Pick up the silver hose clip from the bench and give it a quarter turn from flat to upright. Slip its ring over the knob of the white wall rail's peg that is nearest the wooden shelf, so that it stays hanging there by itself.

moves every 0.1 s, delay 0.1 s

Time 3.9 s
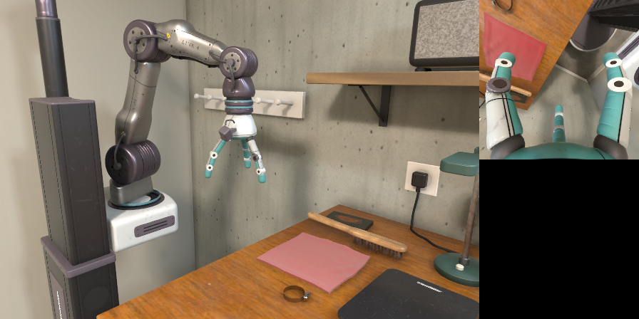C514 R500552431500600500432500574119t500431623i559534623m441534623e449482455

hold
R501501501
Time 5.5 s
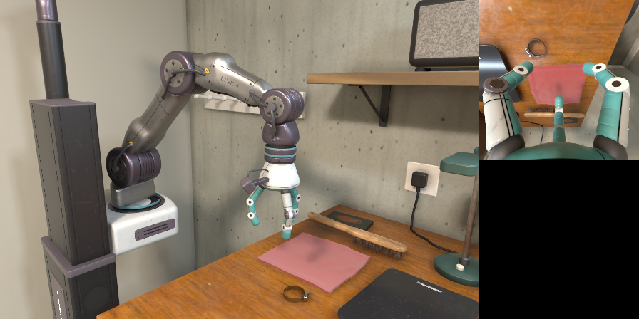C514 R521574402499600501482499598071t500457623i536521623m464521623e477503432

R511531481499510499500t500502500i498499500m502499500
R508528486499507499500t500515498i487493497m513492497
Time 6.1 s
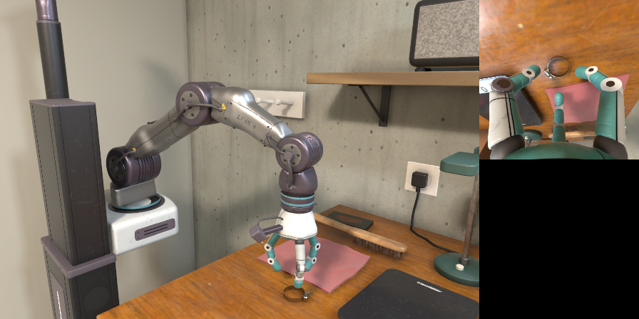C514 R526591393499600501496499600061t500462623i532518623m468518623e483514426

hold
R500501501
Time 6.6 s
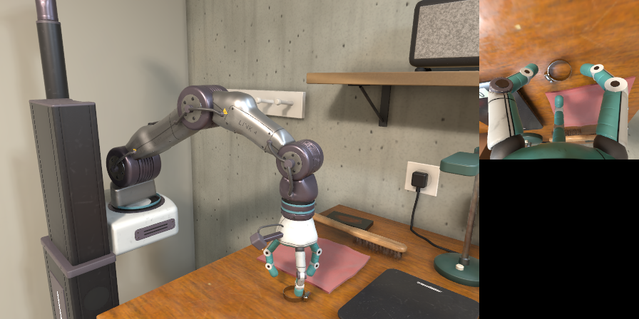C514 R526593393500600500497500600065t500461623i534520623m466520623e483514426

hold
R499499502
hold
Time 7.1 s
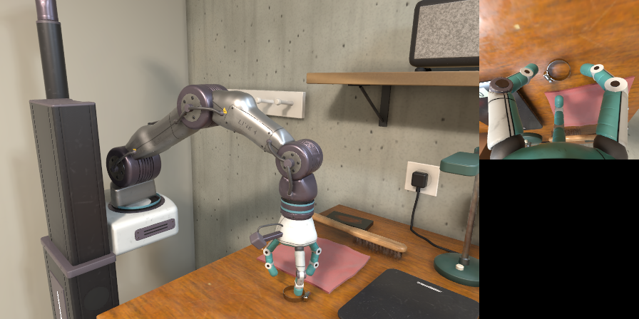C514 R526592394500600500497500600065t500461623i534520623m466520623e483514426

R500501501
R500503501
R499505501
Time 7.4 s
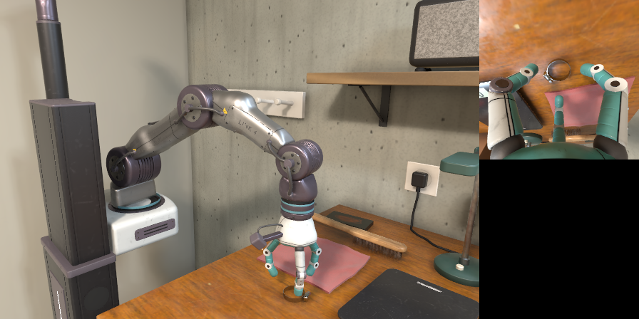C514 R526593394500600500497500600065t500461623i534520623m466520623e483514426

R499506501
R499506501t500505500i496498501m504498501
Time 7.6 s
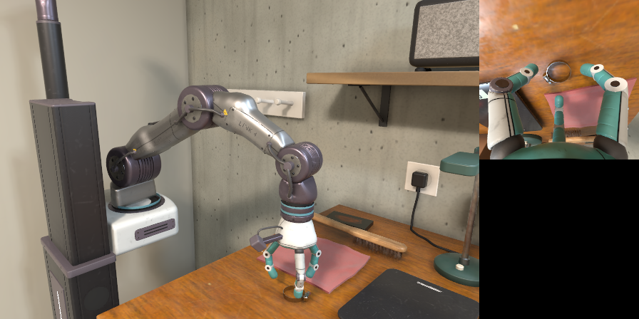C514 R525594394500600500497500600065t500461623i534520623m466520623e483515426

R499505501
R499505501499500499500t500505499i496498500m504498500
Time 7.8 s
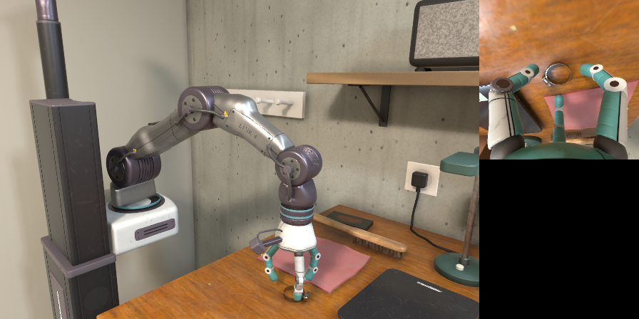C514 R525596394500600500497500600059t500464623i532518623m468518623e483515425

R499505501
R499505501t500506499i493496499m507496499
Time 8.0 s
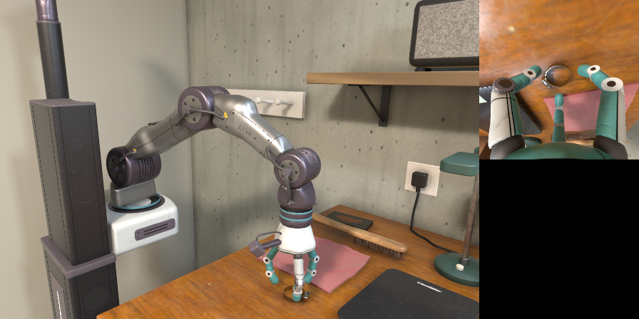C514 R525597394501600500497500600055t500467623i530517623m470517623e483515426

R500505501t500502500i497498500m503498500
R500505501t500505500i493496499m507496499
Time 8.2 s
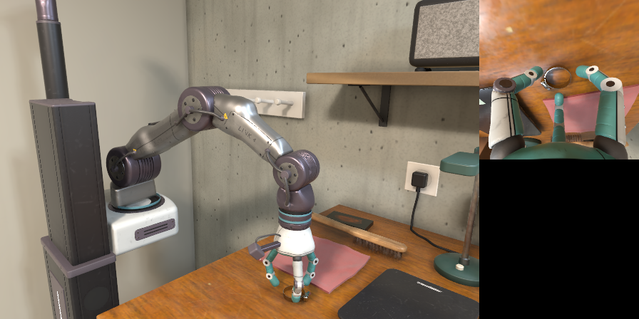C514 R525598394500600500497500600048t500470622i527515623m473515623e483515425

R500505501t500497500i502501500m498501500
R500505500
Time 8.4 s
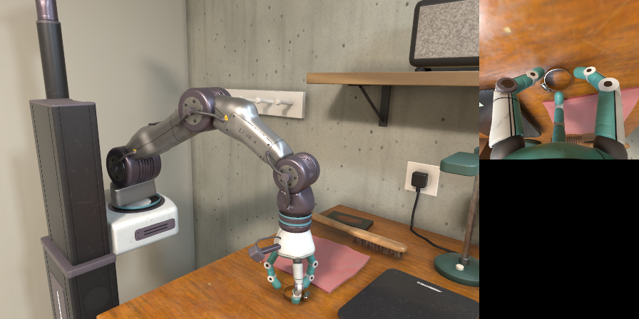C514 R525599394501600500497500600045t500470623i525514623m475514623e484516425

R500504500t500497501
R500504501
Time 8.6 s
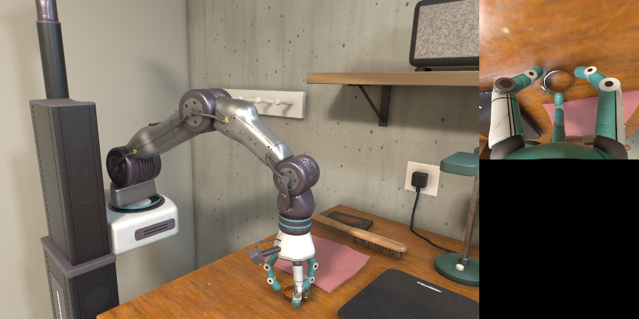C514 R525600394501600500497500600051t500467623i528516623m472516623e484516425

R500503501
R500499501
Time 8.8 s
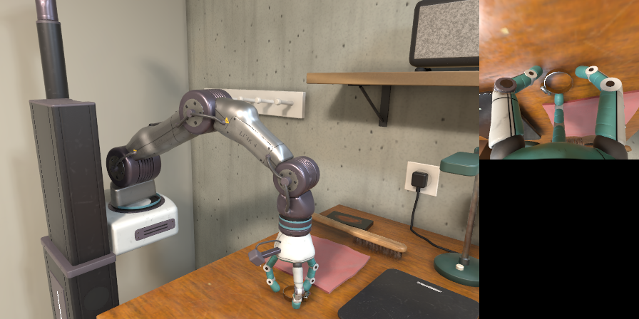C514 R525600394501600500497500600052t500467623i528516622m472516623e484516425

Ri501500501
R500500501
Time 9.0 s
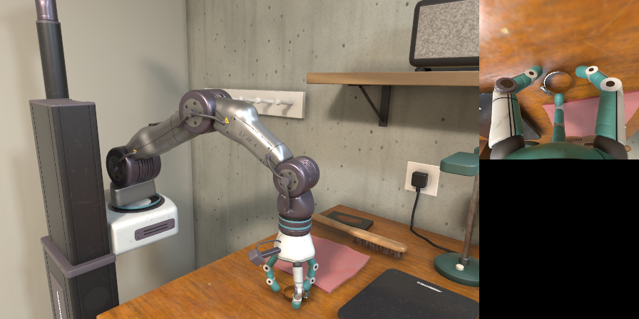C514 R525600394501600500497500600052t500467624i529517623m472516623e484516425

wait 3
Rt500506499i496498500m504498500
hold
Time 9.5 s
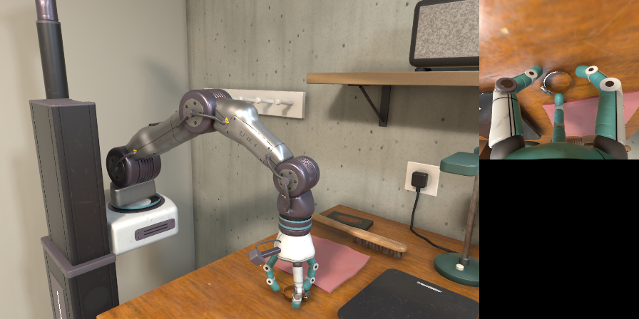C514 R525600394500600500497500600051t500469623i528516623m472516623e484516425

Rt500505500i496497500
Rt500504500i496497500m504498500
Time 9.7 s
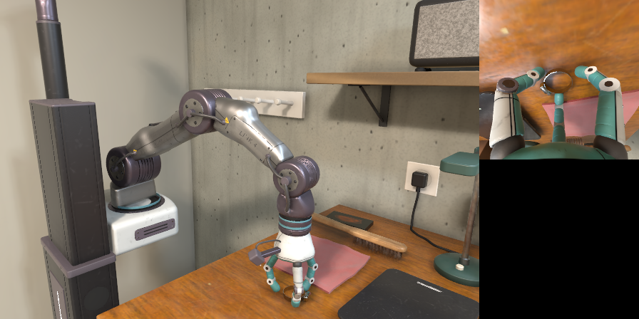C514 R525600394500600500497500600044t500473623i526515623m475515623e484516425

Rt500504500i496497500
Rt500505500i496497500m504498500
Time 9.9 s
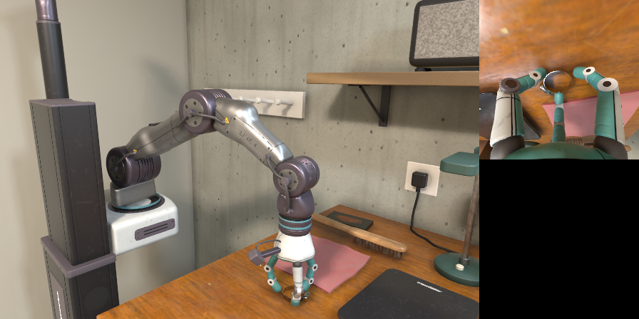C514 R525600394500600500497500600041t500475623i524514623m476514623e484516425

Rt500499500i496497500m499500500
Ri496498500
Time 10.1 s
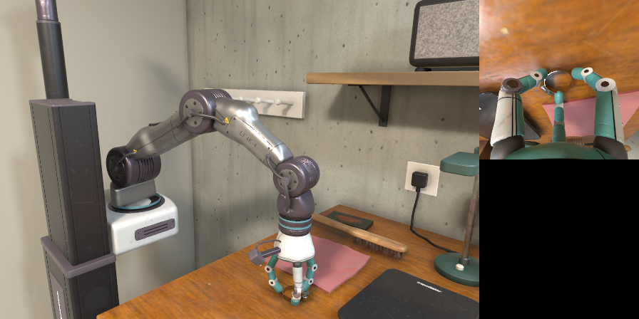C514 R525600394501600500497500600039t500475623i522513623m476514623e484516425

Ri496497500
Ri495497500
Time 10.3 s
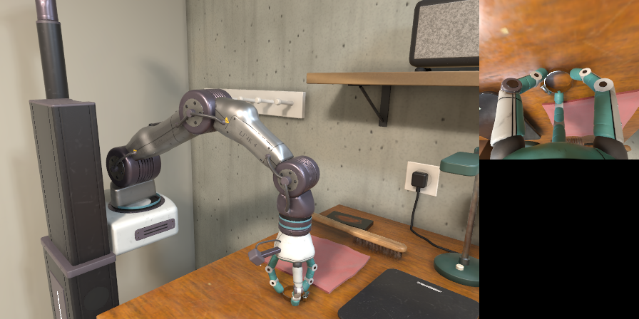C514 R525600394501600500497500600039t500474623i521512623m475514623e484516425

hold
Rt500502499i498499499m502499499
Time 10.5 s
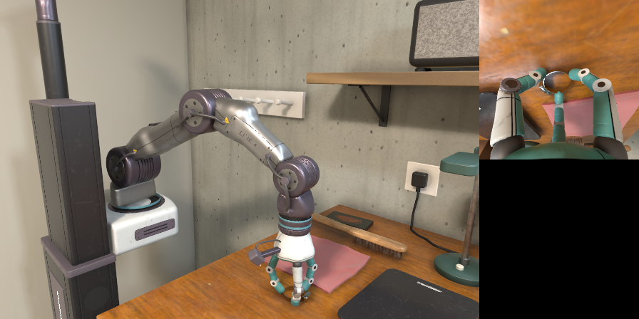C514 R525600394500600500497500600039t500473623i519511623m475515623e484516425

Rt500506498i494497497m507496498
Rt500509497i490494495m511494496
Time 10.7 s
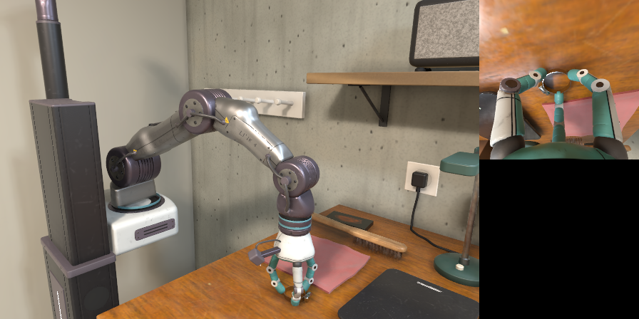C514 R525600394501600500497500600037t500474623i518510623m475514623e484516425

Rt500509497i489494495m512493496
hold
hold
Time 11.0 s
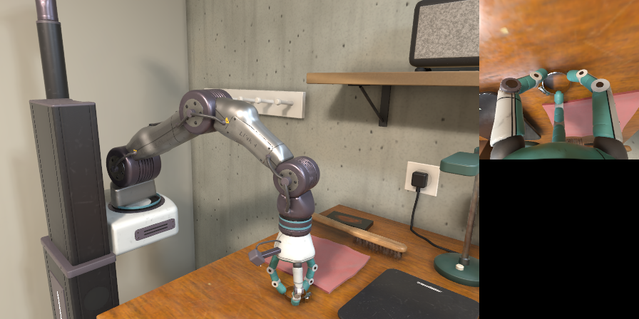C514 R525600394501600500497500600035t500475622i517510622m476514622e484516425

R500496501
R499491502
R499484505500501500500
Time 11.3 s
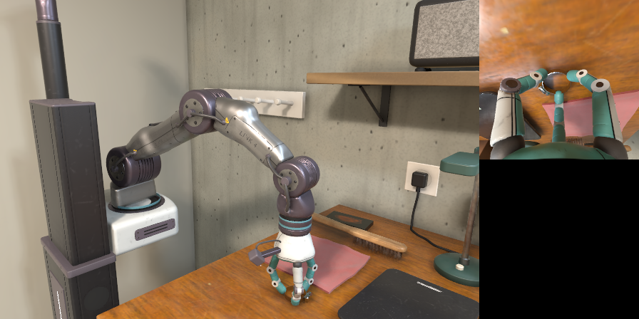C514 R525599394501600500497500600035t500475622i517510622m476514622e483515425

R500476508499501499500
R502469514499502498500
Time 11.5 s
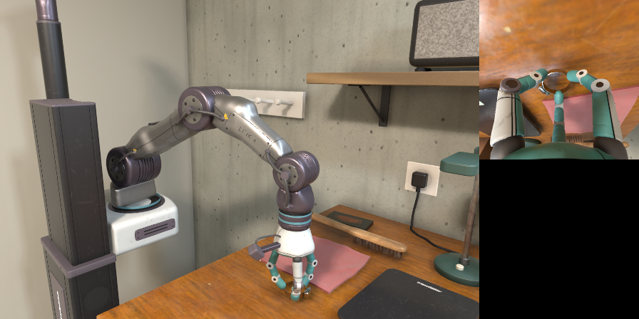C514 R525595395501600499497501600035t500475622i517510622m476514622e482512427

R503464521498503497500
R505460530497505495500
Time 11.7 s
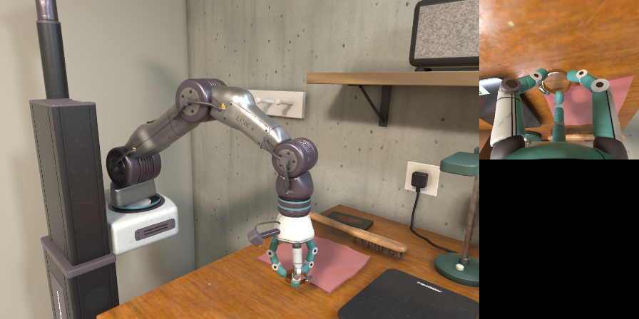C514 R526588398503600498499502600035t500475622i517510622m476514622e480507431

R507458537497506493500
R507459544497506491500
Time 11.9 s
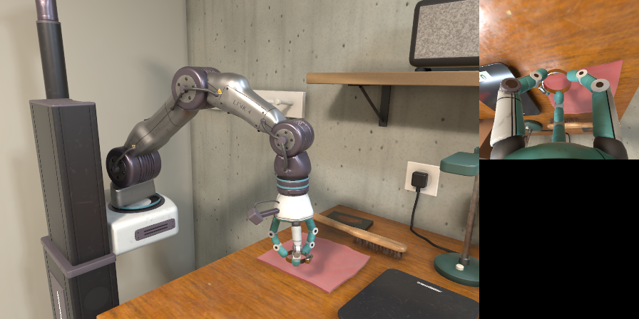C514 R527580404507600496503504600035t500475622i517510622m476514622e476500437

R507461548497507489500
R506463551498508487500
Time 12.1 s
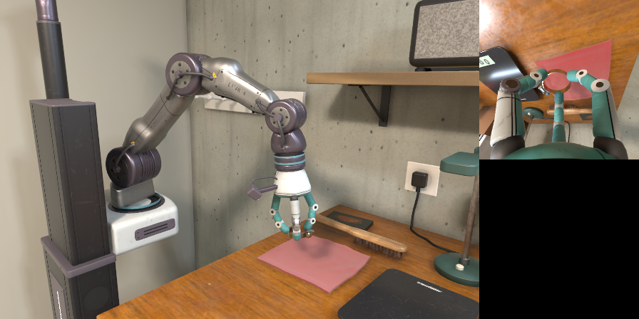C514 R529569416516598492510506599035t500475622i517510622m476514622e471493444

R505466553500508486500
R503468555502508484500
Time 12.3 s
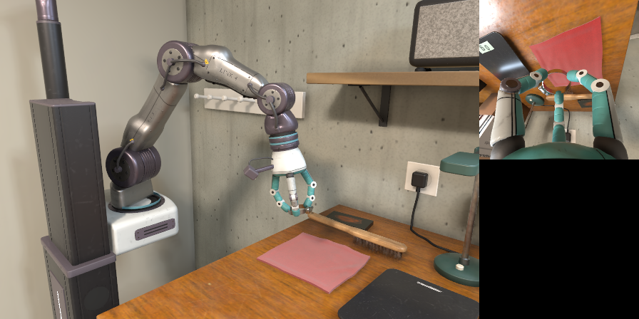C514 R530562426526596490516506599035t500475622i517510622m476514622e464488451

R502469556504508483500
R500470557506508482500
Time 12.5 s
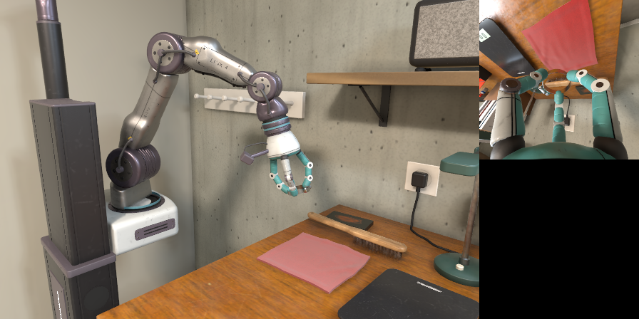C514 R531557435535593490521503598035t500475622i517510622m476514622e456484457

R498472558509507481500
R496473559511506481500
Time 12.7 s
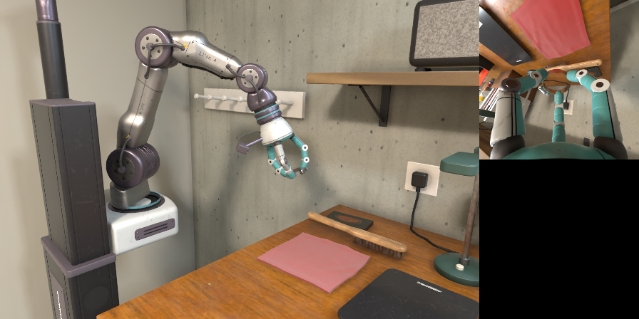C514 R531550446546588492526495596035t500475622i517510622m476514622e448482460

R494474558514505480500
R492476557517504481500
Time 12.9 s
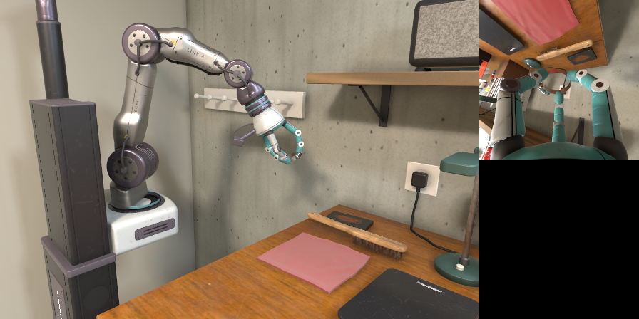C514 R530544457558581497529483594035t500475622i517510622m476514622e439480462

R491477555519503482500
R490479552521501483500
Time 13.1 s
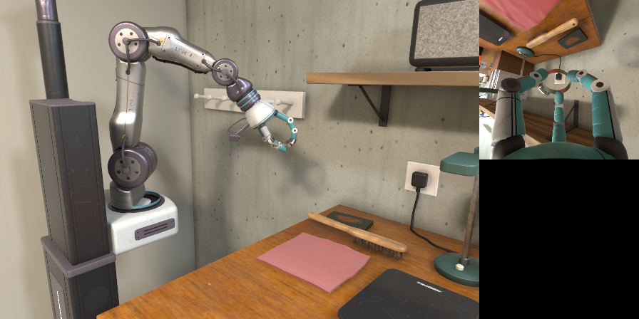C514 R528539468569572504528468590035t500475622i517510622m476514622e432480463

R489481550522500484500
R488482547523499485500
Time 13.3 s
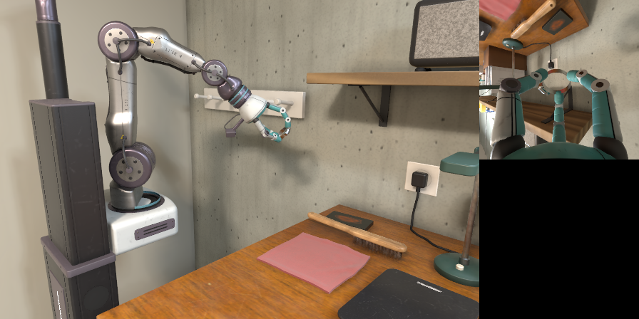C514 R526534479577562513524452584035t500475622i517510622m476514622e427480461

R488483545524497487500
R488485544524496489500
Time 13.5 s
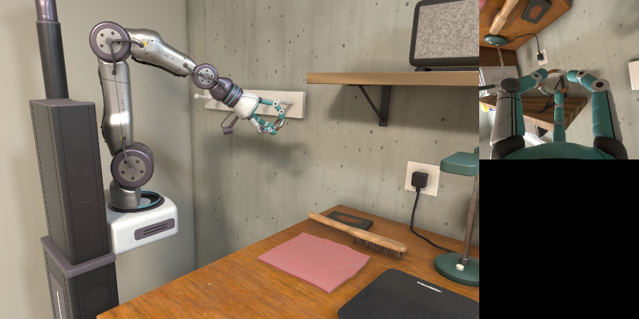C514 R523530488583550523518436575035t500475622i517510622m476514622e423481460

R490486542524495490500
R490487540525494491500
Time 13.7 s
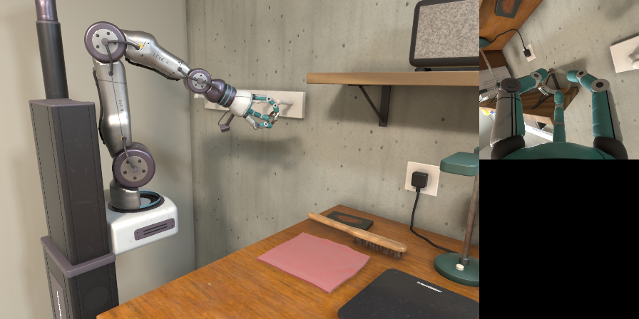C514 R521527497586539533511423563035t500475622i517510622m476514622e423481459

R491488539524493492500
R493490536522493493500
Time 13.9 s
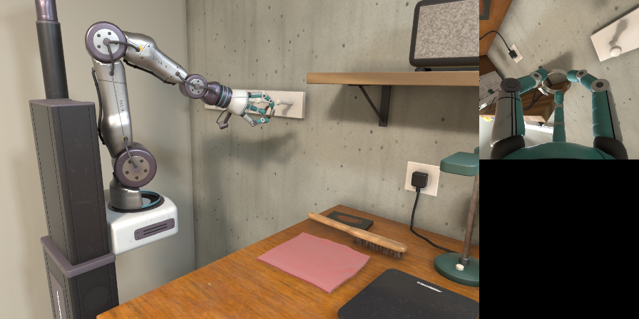C514 R518523505587527542503413549035t500475622i517510622m476514622e424480458

R496492533520493495500
R498493530517494496500
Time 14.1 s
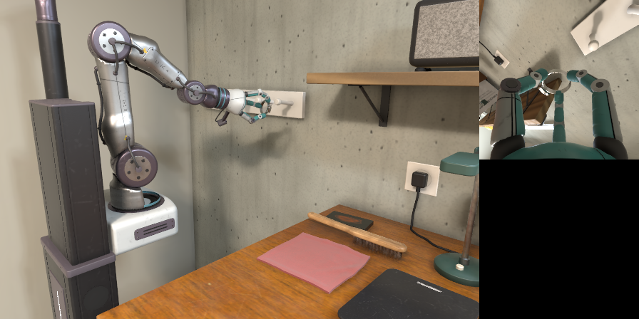C514 R517521512586516549497406535035t500475622i517510622m476514622e428480460

R501495527514494496500
R505496523511495497500
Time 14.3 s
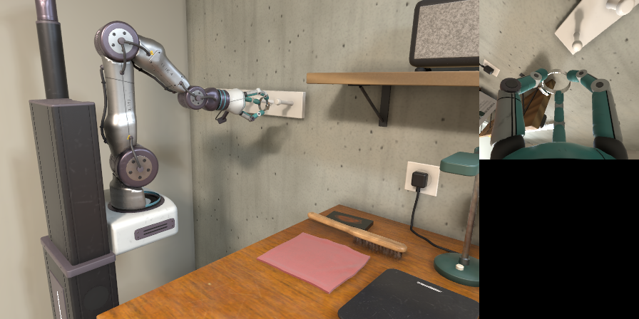C514 R517519519583506555492403522035t500475622i517510622m476514622e432480462

R508497519507497498500
R508499513504498499500t500509497i491495496
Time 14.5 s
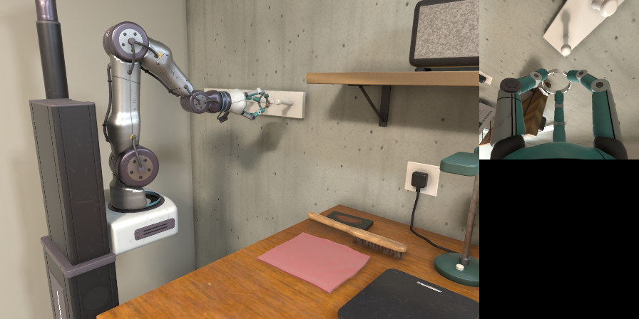C514 R518519522582502557491402517035t500475622i517510622m476514622e436480465

R505500507
R503500503
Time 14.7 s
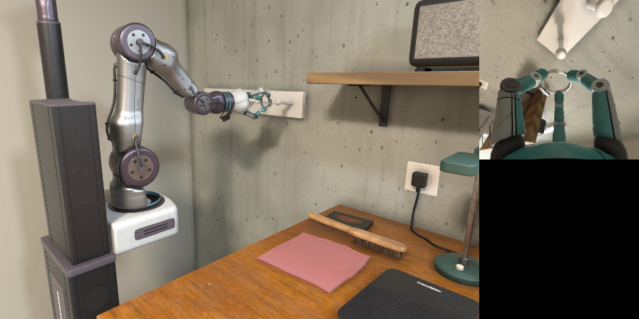C514 R519518525582500558490402515035t500475622i517510622m476514622e438480466

hold
hold
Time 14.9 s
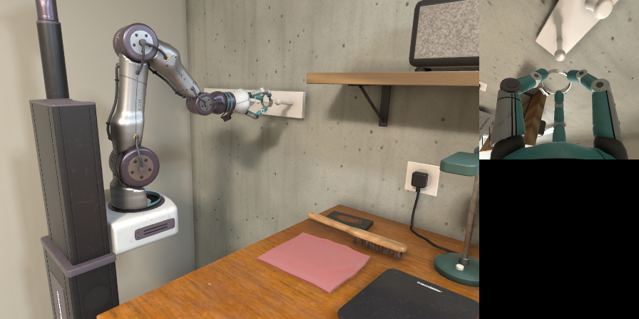C514 R520518525581500558490402514035t500475622i517510622m476514622e438480467

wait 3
R501500498
hold
hold
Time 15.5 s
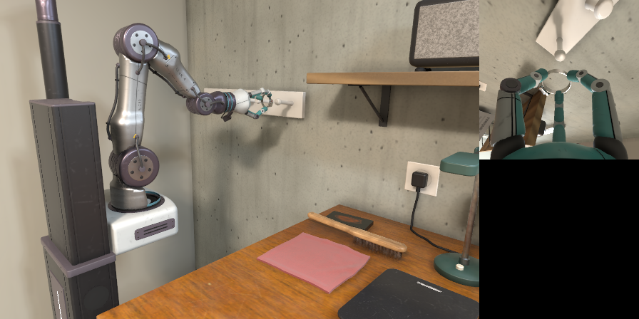C514 R520518525581500558490402514035t500475622i517510622m476514622e438480467

hold
R503501501
R505501504
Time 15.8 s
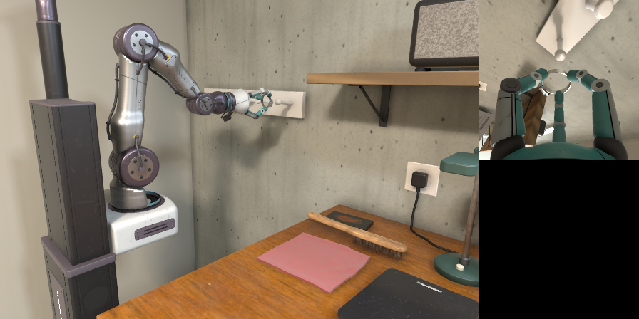C514 R520519525581500558490402514035t500475622i517510622m476514622e438480467

R509501510500499500500
R512502515500498500500
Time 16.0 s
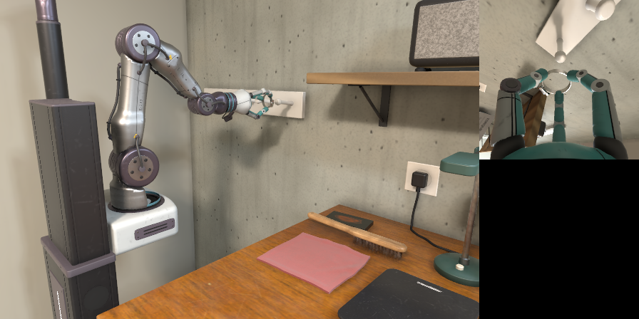C514 R521519527581500559490402514035t500475622i517510622m476514622e440481468

R513503517
R513503517501498500500
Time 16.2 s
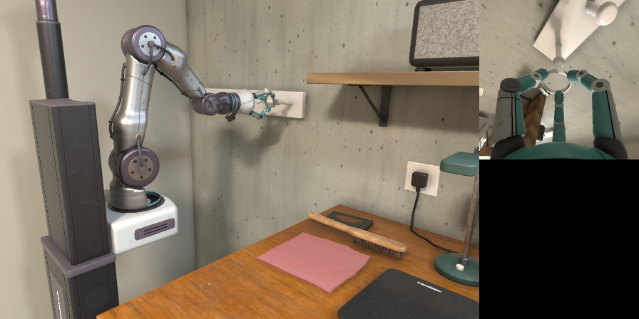C514 R525520532580500560490402514035t500475622i517510622m476514622e444481471

R513503515
R513503513500499500500
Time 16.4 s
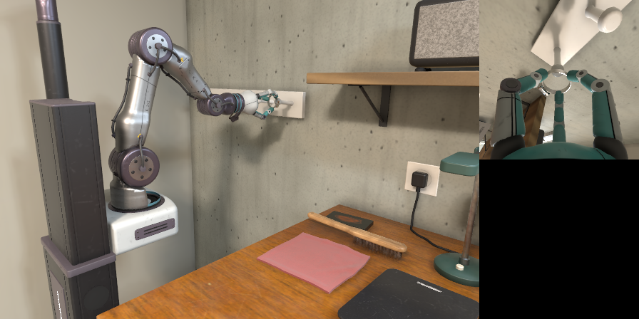C514 R527520534580500560490401514035t500475622i517510622m476514622e447482474

R513502512
R513502511
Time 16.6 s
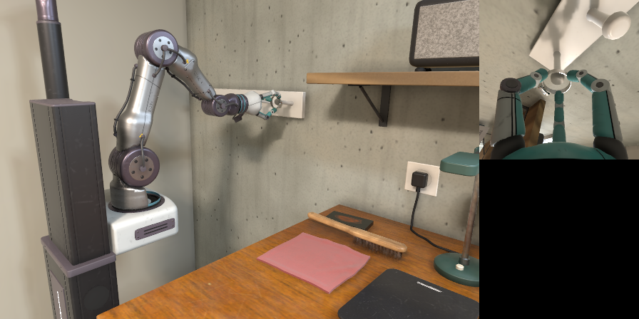C514 R530521537579500561490402514035t500475622i517510622m476514622e449483476

R512503510
R511504509
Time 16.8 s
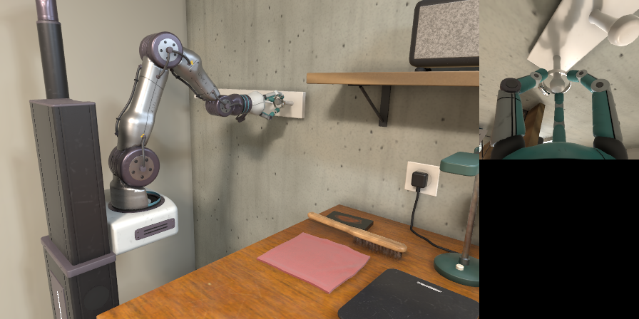C514 R532521540579500561490402514035t500475622i517510622m476514622e452484478

R510504508
R508504506500500500500
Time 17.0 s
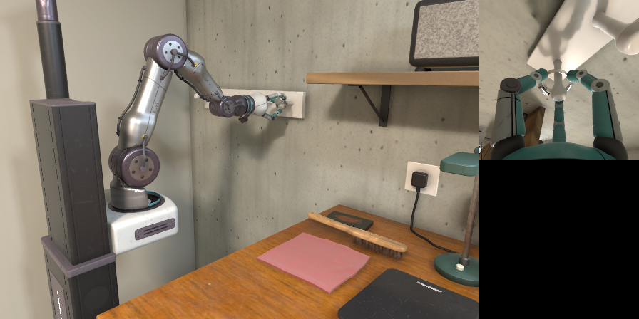C514 R534522542579500561490402514035t500475622i517510622m476514622e454485479

R505503503
R502501501
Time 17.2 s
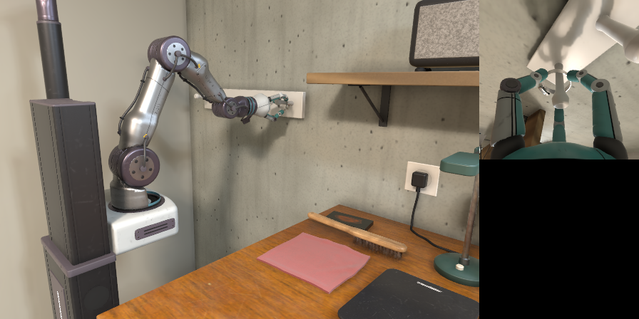C514 R536523543579500561490402514035t500475622i517510622m476514622e455486480

hold
R501500499
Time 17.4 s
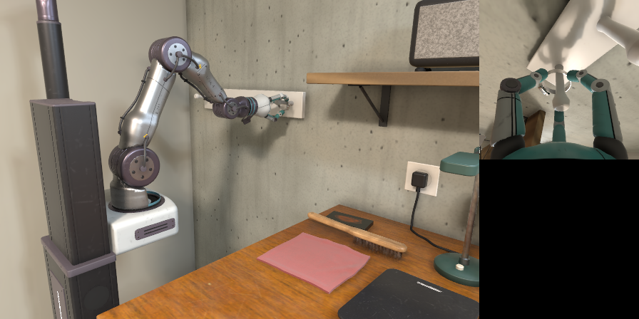C514 R536523543579500561490402514035t500475622i517510622m476514622e455486481

R501500499
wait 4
R500499498
hold
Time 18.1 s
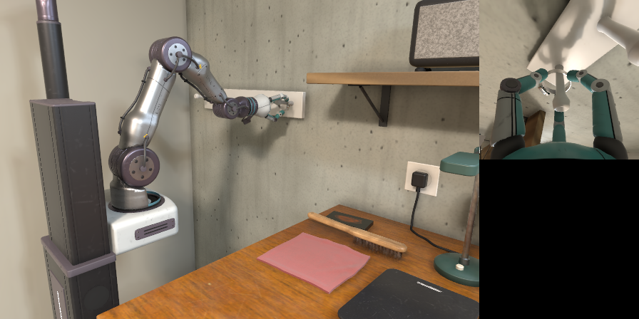C514 R536523543579500561490402514035t500475622i517510622m476514622e455486481

Ri492495497m512494496
hold
